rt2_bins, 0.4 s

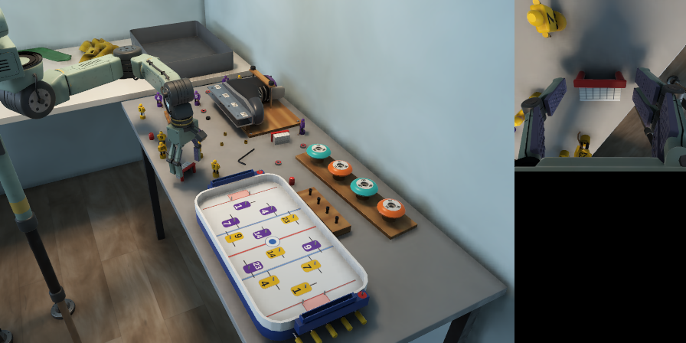R 574 -254 809, 0 0 -100, -94 -33 0, 84. Base. Camera 89 -1317 1608, 47 66 -59, 82 -58 0

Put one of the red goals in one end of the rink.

0 128 128 116 128 128 128 77 128 128 128
